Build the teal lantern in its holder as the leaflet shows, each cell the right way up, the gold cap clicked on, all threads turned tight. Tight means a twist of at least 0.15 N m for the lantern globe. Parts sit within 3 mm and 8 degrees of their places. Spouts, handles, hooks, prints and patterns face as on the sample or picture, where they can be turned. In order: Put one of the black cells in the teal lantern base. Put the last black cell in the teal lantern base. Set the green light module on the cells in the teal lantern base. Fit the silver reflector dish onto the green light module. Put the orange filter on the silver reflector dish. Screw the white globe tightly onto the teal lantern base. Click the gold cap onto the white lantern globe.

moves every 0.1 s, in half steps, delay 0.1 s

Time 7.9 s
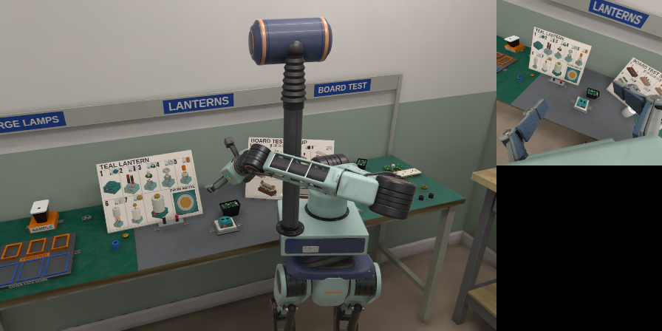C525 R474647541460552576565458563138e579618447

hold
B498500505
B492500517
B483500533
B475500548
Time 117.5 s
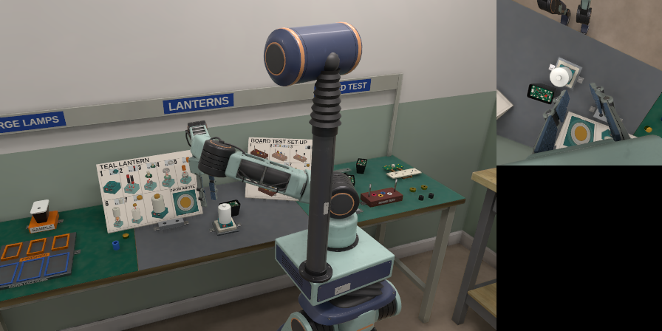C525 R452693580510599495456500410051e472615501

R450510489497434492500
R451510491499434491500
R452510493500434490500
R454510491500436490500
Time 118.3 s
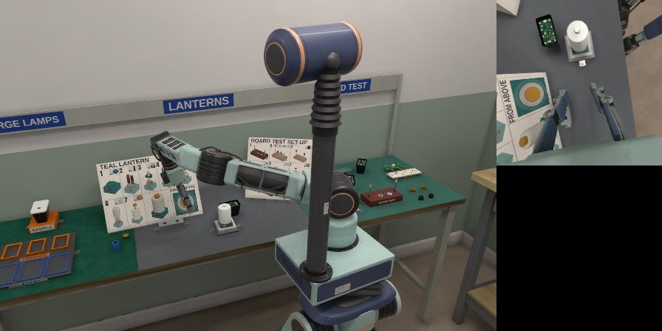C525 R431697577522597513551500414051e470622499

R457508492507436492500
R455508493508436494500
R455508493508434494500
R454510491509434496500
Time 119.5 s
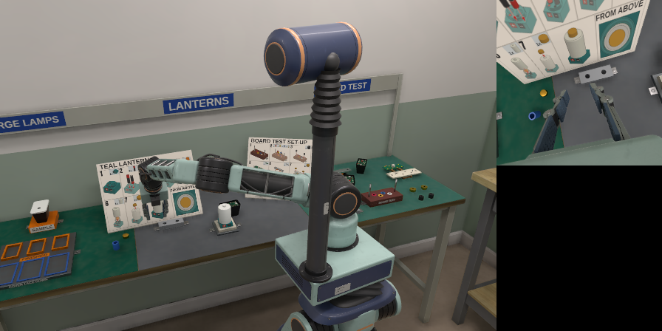C525 R401703571480588542591500542051e473616481

R443516490508434507500
R439518490508434507500
R436522490508436507500
R440526492503442508500
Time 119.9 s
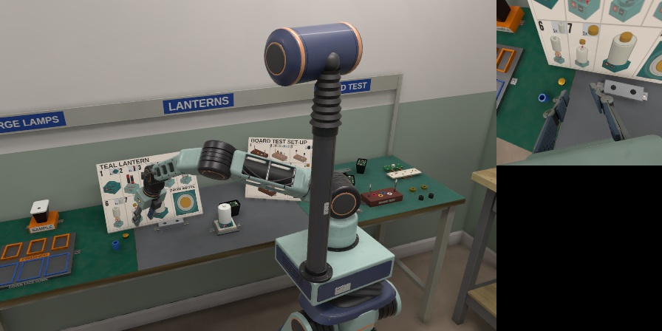C525 R388708569458585533561499579051e474609492

R446526494503452508500
R460524499502466506500
R473524500501478504500
R487514502
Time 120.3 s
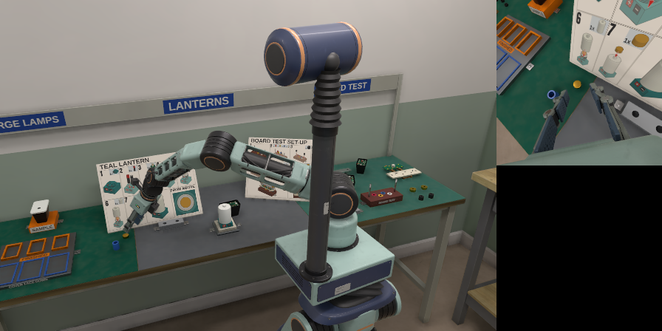C525 R379713568448583522537499593051e474611506

hold
hold
hold
hold
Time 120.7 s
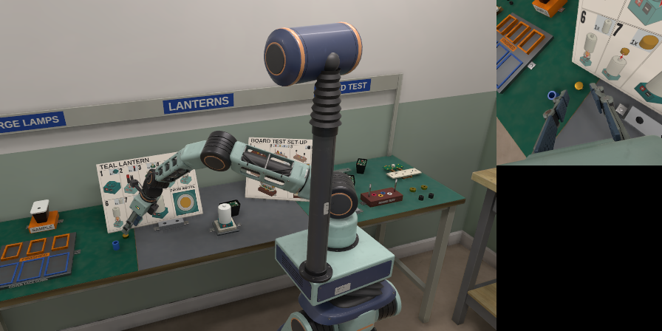C525 R378714568447582521537500593051e474611506

hold
hold
R490510503500500500490
R480522507
R473534510
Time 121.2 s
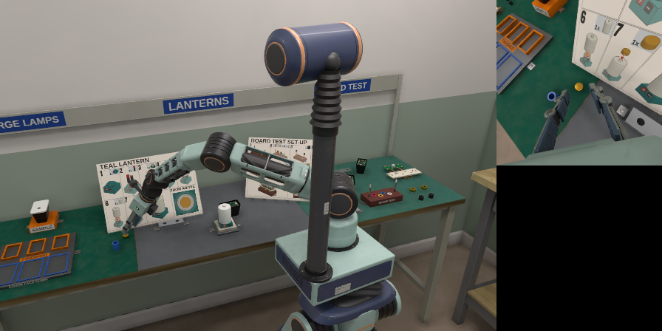C525 R376716569447582521537500593041e473615507

R468538511
R474534509
R482524506
R490510503
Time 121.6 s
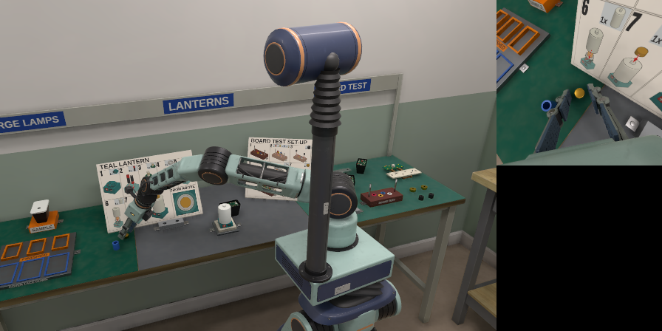C525 R371723571447582521537500593041e471626510

hold
R500500500
hold
hold
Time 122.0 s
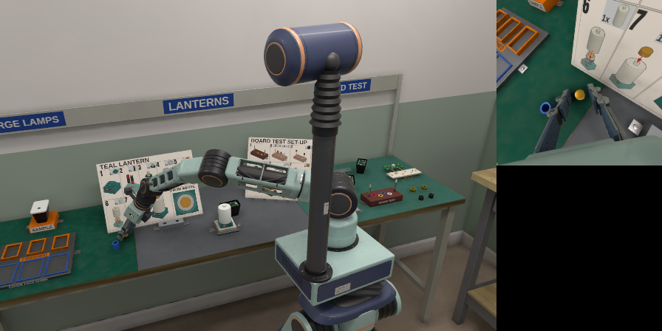C525 R370723571447582521537500593041e471627510

hold
R500500500500500500460
hold
hold
hold
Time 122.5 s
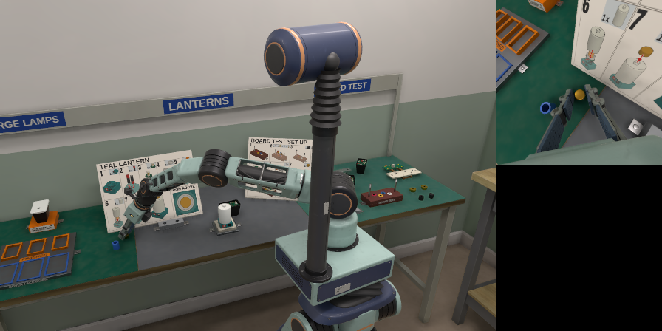C525 R370723571447582521537500593024e471627510

hold
hold
hold
hold
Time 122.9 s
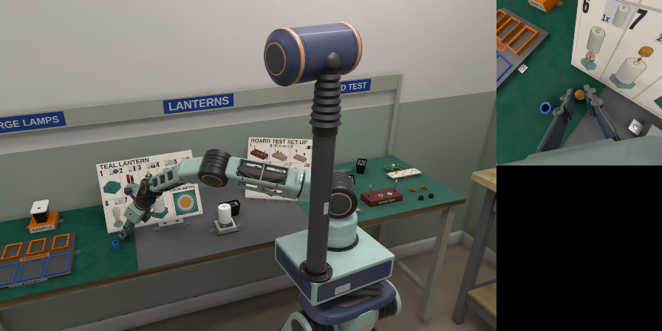C525 R370723571447582521537500593023e471627510

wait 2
R507478502
R518456504500502500500
R546438506500504500500
R576436509499508498500
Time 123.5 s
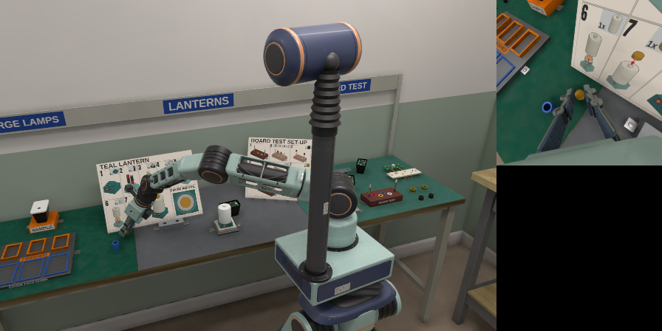C525 R373717572447582522538500593023e473617508

R601438510497510500500
R618444513499512498500
R625450515499514498500
R629450517498516497500
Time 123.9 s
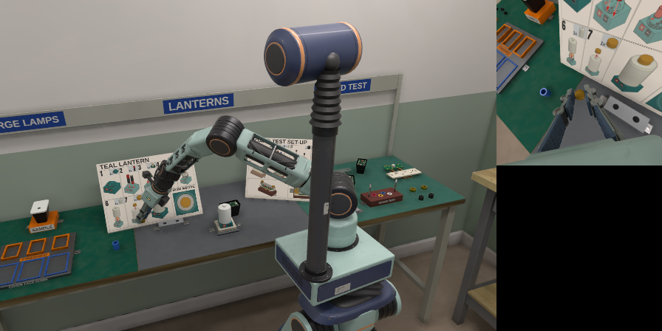C525 R395704574448582526545500589023e485591508

R631456516498516497500
R628460516499516498500
R632462518500516497500
R635466518499518498500
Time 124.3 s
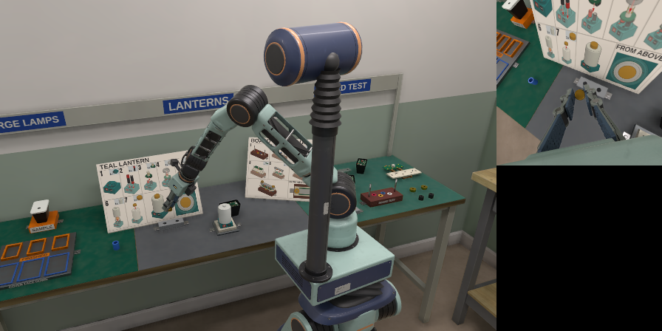C525 R423694577452582531555500584023e503573511

R633472517499518498500
R633474517499518498500
R628482516499516498500
R617496514499516498500
